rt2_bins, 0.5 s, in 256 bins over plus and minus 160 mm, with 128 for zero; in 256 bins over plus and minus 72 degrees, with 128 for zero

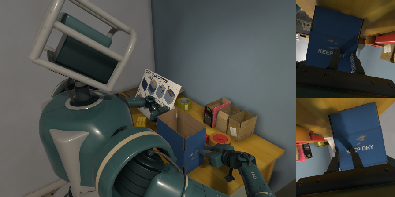R 473 -57 121, 2 94 -34, -100 2 -1, 30. L 480 178 118, 0 -94 -35, 100 0 0, 30. Base. Camera -84 -494 756, 48 74 -46, 82 -57 -7

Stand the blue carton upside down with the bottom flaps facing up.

0 128 118 128 128 128 128 187 128 139 128 128 127 128 185 128 128 128
